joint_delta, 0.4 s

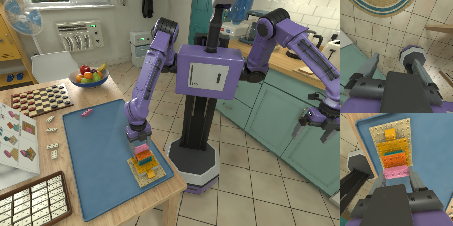R joints 142 -10 -10 101 34 -51 -44, 512 -261 108, 0 0 -100, 66 -75 0, 62. L joints 156 -12 -36 106 46 -73 -23, 442 407 240, 0 0 -100, 0 -100 0, 94. Torso joints 663. Base. Camera 1012 -56 720, -78 -12 -62, -18 98 3

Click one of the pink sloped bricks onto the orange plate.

R469506501490495525490489 L495500502494501498504500 B500500500
